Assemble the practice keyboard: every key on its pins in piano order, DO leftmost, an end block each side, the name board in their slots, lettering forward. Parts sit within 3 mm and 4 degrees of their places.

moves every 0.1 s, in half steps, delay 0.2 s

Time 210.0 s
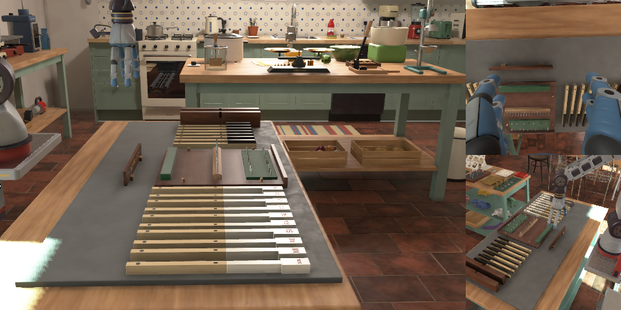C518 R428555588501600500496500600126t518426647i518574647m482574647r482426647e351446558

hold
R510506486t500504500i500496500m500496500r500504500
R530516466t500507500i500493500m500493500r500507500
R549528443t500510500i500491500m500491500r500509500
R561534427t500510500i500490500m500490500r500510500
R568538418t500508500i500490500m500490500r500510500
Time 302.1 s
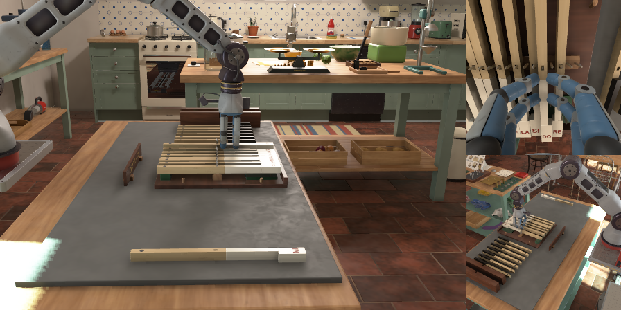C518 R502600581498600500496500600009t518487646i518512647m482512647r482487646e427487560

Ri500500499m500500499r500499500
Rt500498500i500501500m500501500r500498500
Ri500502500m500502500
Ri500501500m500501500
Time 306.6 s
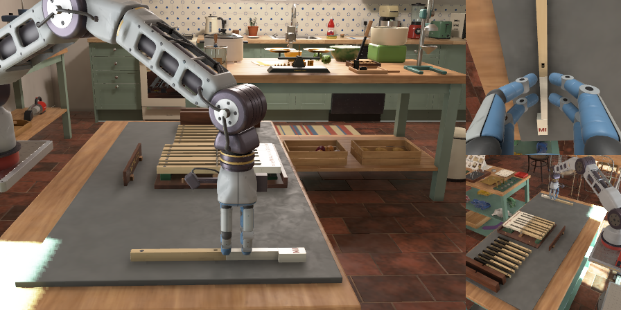C518 R505608444500600500496500600017t518484646i518517647m482516646r482484646e430507488

R500506500500498500500
hold
Rt500501500i500498500m500499500r500501500
Rt500505500i500495500m500496500r500504500
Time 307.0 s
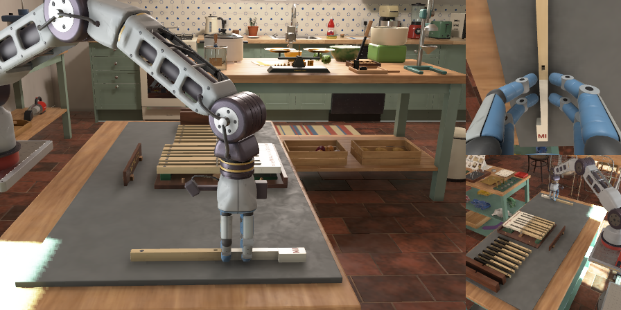C518 R505611444500600500495500600017t518484646i518517647m482516646r482484646e431509487

Ri500495500
Rt500505500i500495500m500495500r500504500
Rt500499500i500499499m500498500r500502500
Rt500506498i500490496m500492497r500508497
Rt500512494i500482491m500484492r500516492
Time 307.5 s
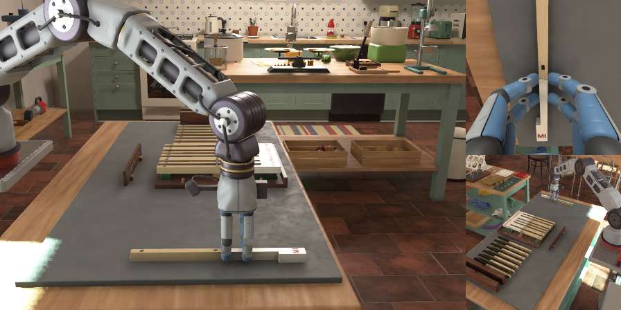C518 R505611444500600500495500600010t518487647i518514647m482513647r482486647e431509487

Rt500517492i500476489m500478489r500523489
R500498500i500477489
R500488500r500521490
R500476500
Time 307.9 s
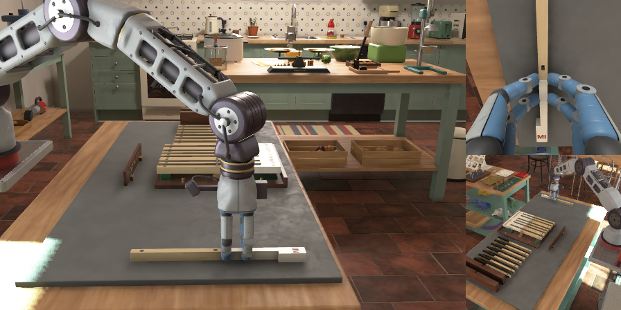C518 R505611444500600500495500600007t518489646i518512646m482512646r482488646e431509487

R500468500
R500470500
R500480500
hold
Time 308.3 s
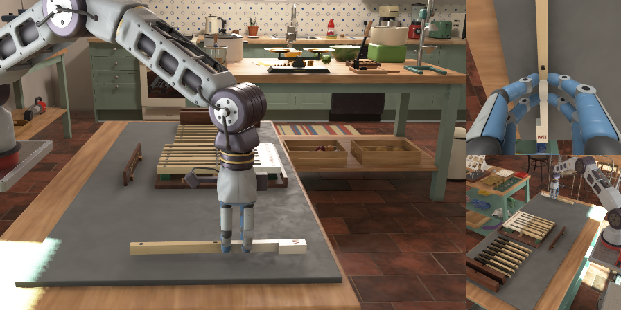C518 R505606444500600500495500600007t518489646i518512646m482512646r482488646e430507488

hold
R500472502
R499446508
R499436534
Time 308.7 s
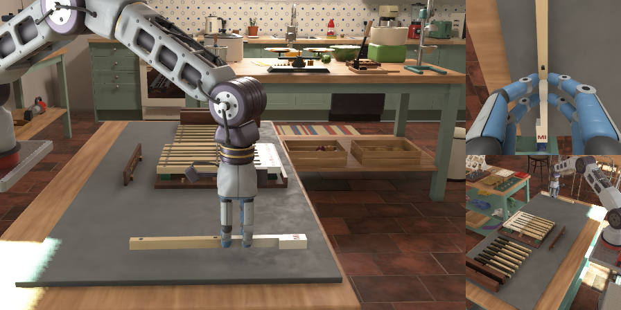C518 R505604444500600500495500600007t518489646i518512646m482512646r482488646e429506488

R497452565
R497470593
R496490605
R497500611
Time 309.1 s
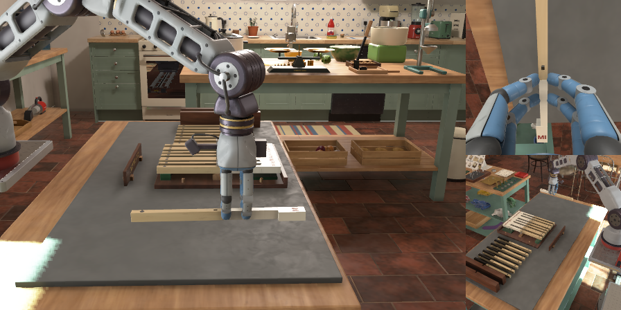C518 R505593453501600500495500600007t518489646i518512646m482512646r482488646e427498493

R495500610
R495500610500500502500
R495500610
R495500612
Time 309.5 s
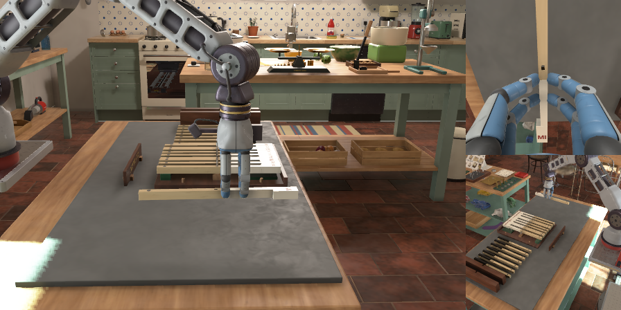C518 R504592476501600500495500600007t518489646i518512646m482512646r482488646e426488505

R495500610
R497500609
R495500610
R495500612
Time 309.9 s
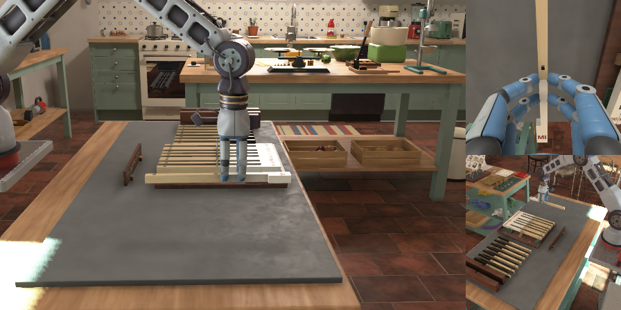C518 R504593499500600500495500600007t518489646i518512646m482512646r482488646e425483517

R495502610
R495502610500500502500
R495500610
R497500611
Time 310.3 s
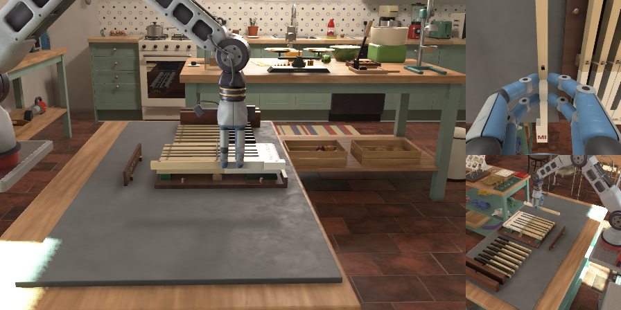C518 R503593522500600500495500600007t518489646i518512646m482512646r482488646e424480528

R497500609
R495500610
R495500610
R495502610
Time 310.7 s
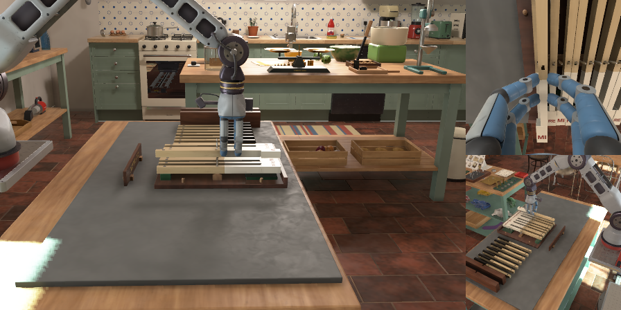C518 R502593545499600499495500600007t518489646i518512646m482512646r482488646e424480539

R497502609
R495502610
R495502610
R496502607
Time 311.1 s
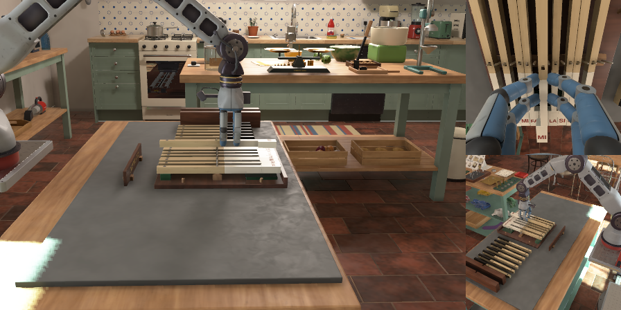C518 R502593568499600500495500600007t518489646i518512646m482512646r482488646e424481551

R496504603
R495508585
R496506561
R498504533
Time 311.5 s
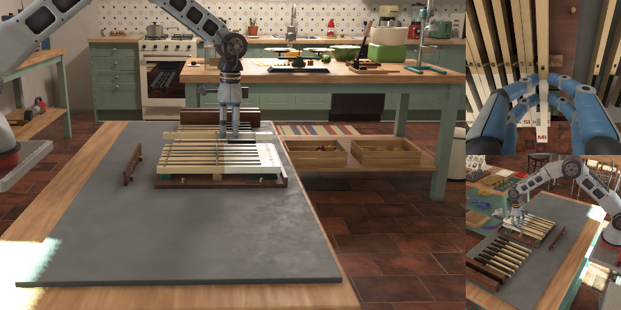C518 R501594590499600500495500600007t518489646i518512646m482512646r482488646e424485562

hold
hold
hold
hold
R504500497500500502500
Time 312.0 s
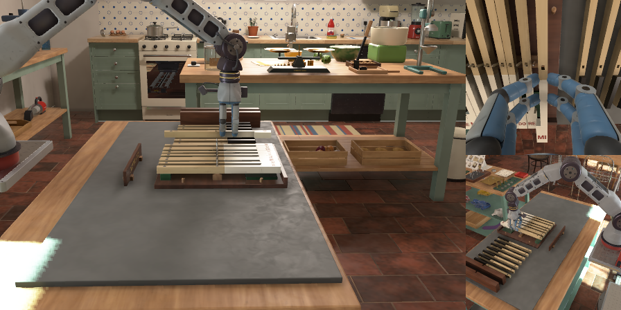C518 R501595596499600500495500600007t518489646i518512646m482512646r482488646e425487566

R505502495
R506506497
R502506500
R500512500
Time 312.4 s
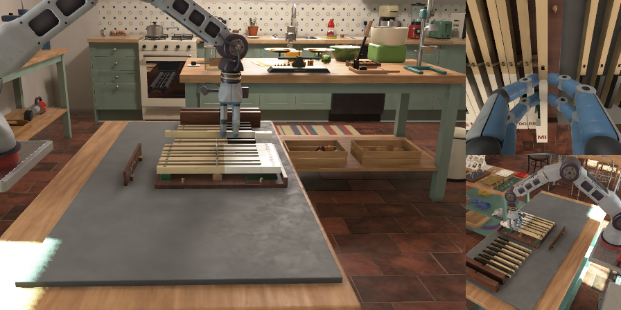C518 R502595595499600500496500600007t518489646i518512646m482512646r482488646e425487566

R498514498
R500518498
R500518500
R500516500
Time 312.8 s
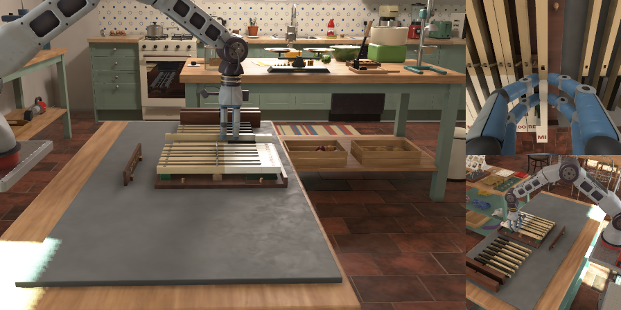C518 R502598595499600500495500600007t518489646i518512646m482512646r482488646e426488566

R500510500
R500506500
hold
R500500500
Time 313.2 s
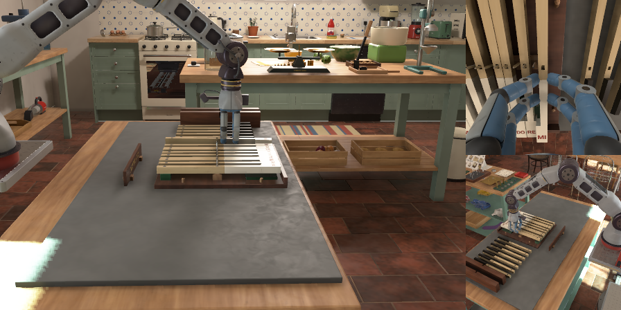C518 R502601595499600500495500600007t518489646i518512646m482512646r482488646e427490567

hold
Rt500512495i500483493m500484493r500516494
Rt500504498i500494498m500494498r500505498
Rt500499500i500501500m500501500r500499500
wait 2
Rt500499500i500500499m500501500r500500499
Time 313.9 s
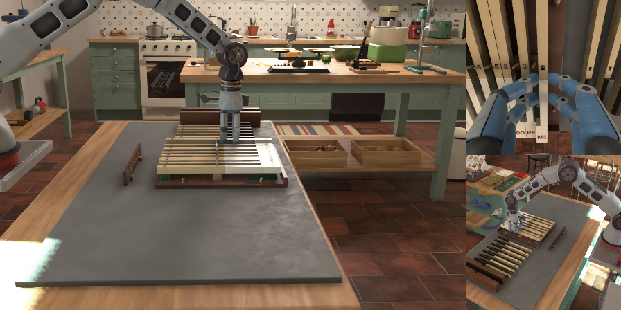C518 R502601595499600500495500600011t518487647i518514647m482513646r482486646e427490567

Rt500498500i500501500m500502500r500498500
Ri500501500r500498500
Ri500501500m500501500r500499500
Rt500499500i500502500
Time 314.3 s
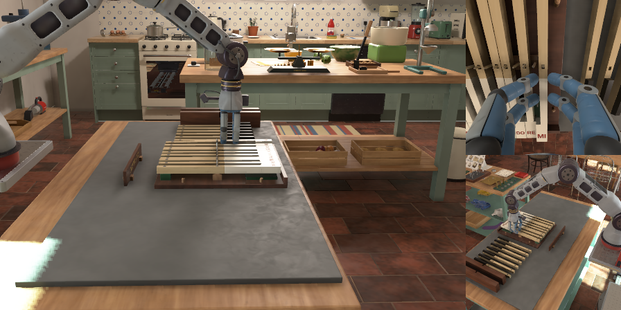C518 R502601595499600500495500600013t518485647i518515647m482515646r482485646e427490567

Rm500501500
Rt500499500r500499501
hold
R500496500i500499500
R501478504
R504460512
R510468541500502498500
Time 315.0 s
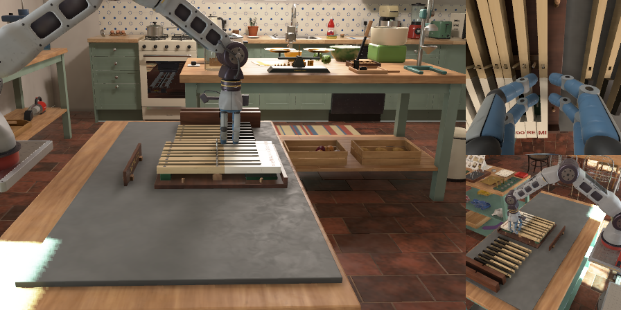C518 R502601595498600500495500600016t518484647i518516647m482516646r482484647e427490567

R516492571
R518510586500504498500
R519510582
R515508567500502498500
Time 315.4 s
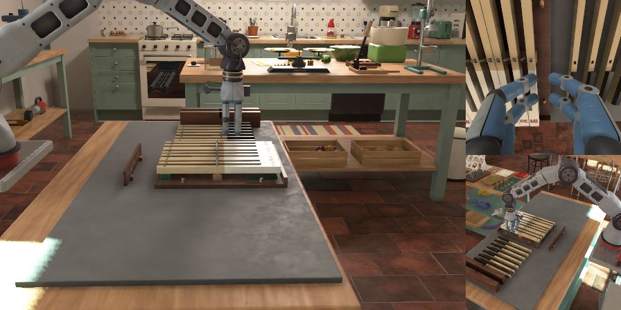C518 R504595603499600500496500600016t518484647i518516647m482516646r482484647e427491570

R510508547
R505504524
hold
R500500502
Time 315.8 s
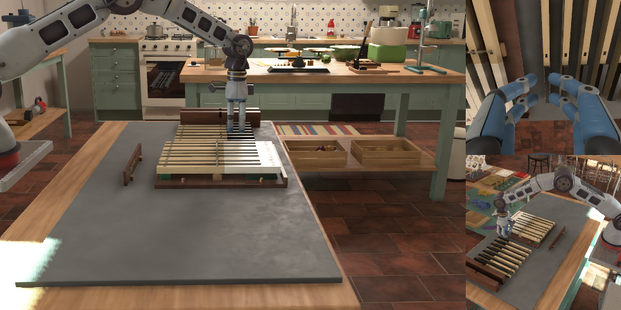C518 R507597617500600500498500600016t518484647i518516647m482516646r482484647e429500578

hold
R500502500
R500518498500498500500
R500536498500496500500
R500542498
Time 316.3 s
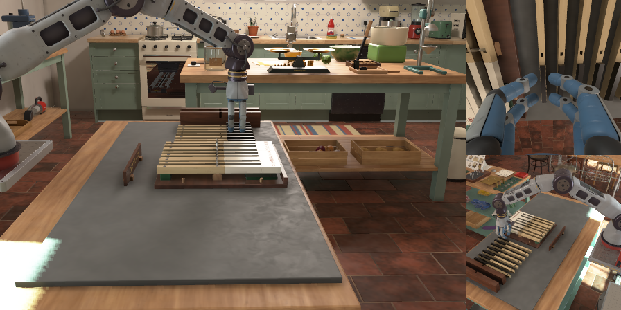C518 R507597618500600500498500600016t518484647i518516647m482516646r482484647e429500579

R500534498500498500500
R500530500
R500526500
R500516500
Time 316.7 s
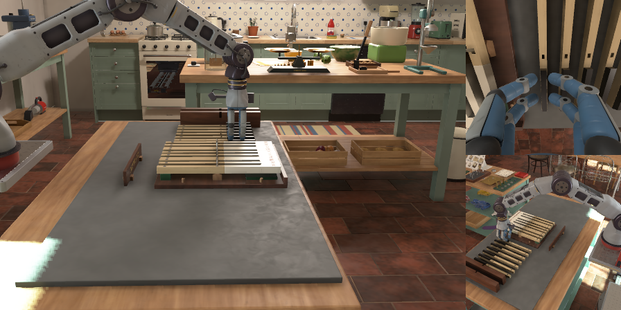C518 R507604618500600500496500600016t518484647i518516647m482516646r482484647e431503579

hold
hold
Rt500502500i500498500m500499500r500502500
Rt500505500i500495500m500496500r500505500
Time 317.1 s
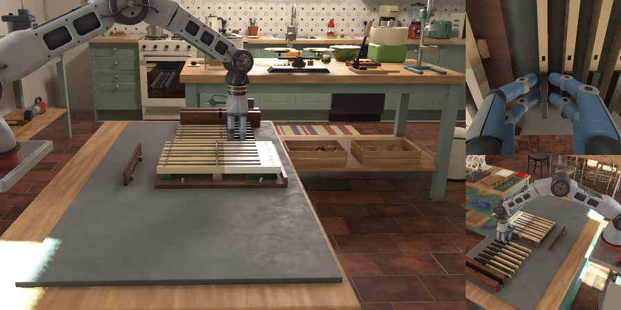C518 R507608618500600500496500600016t518484647i518516647m482516646r482484647e431505580

Rr500506500
Rt500505500i500495500m500496500r500506500
Rt500501500i500499500m500495500r500501500
Ri500498499m500499500r500502499
Rt500507497i500489495m500492496r500511495
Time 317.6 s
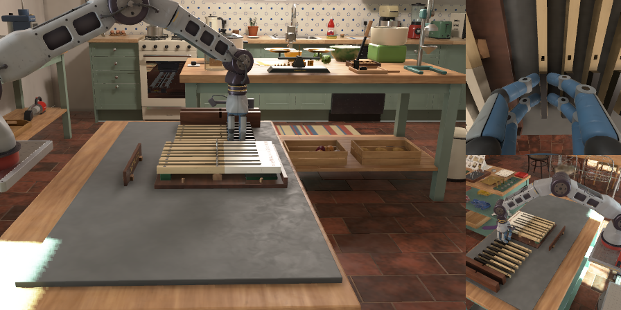C518 R508608618500600500496500600008t518488647i518512647m482513647r482488647e431505580

Rt500513494i500481491m500484492r500520491
R500498500t500517492i500476488m500478489r500525487
R500488500
R500476500r500523488
R500470500t500515493r500522489
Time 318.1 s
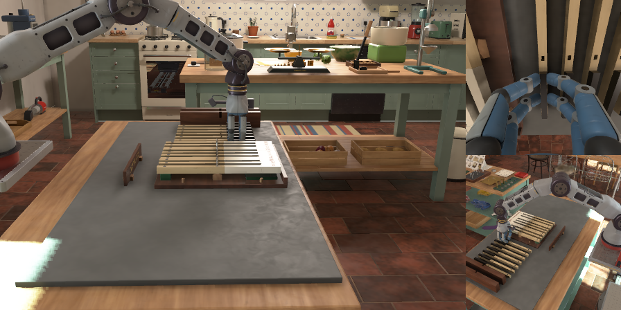C518 R507608618500600500496500600005t518490646i518511646m482511646r482490646e431505580

R500470500
R500480500
hold
hold
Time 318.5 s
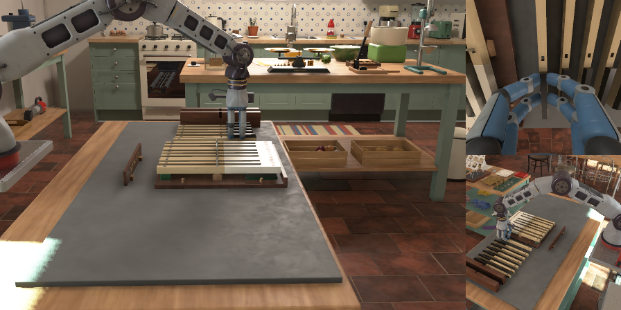C518 R507603618500600500496500600005t518490646i518511646m482511646r482490646e430503579

R500472498
R499444490
R499434462
R501454431500500502500
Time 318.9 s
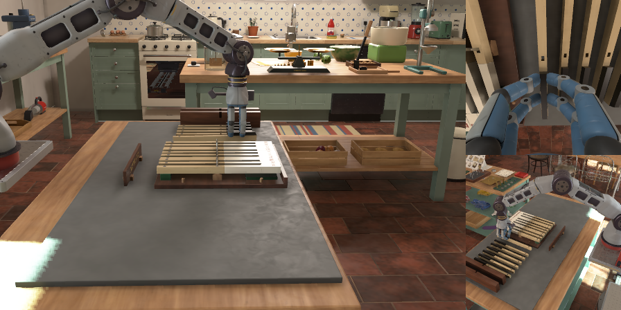C518 R507600618500600500496500600005t518490646i518511646m482511646r482490646e430501579

R501474405
R501492391
R500500385
R500502385
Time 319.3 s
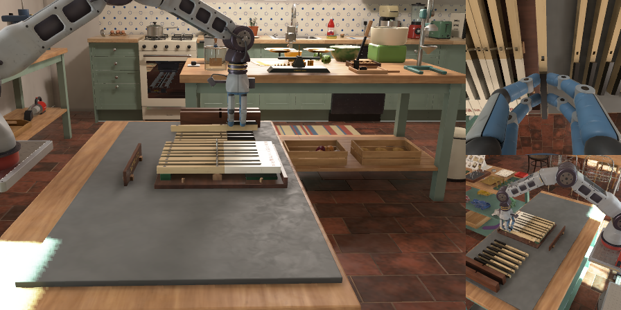C518 R507590605500600500496500600005t518490646i518511646m482511646r482490646e427492571

R501500387498502502500
R501500387
R501502387
R501502387
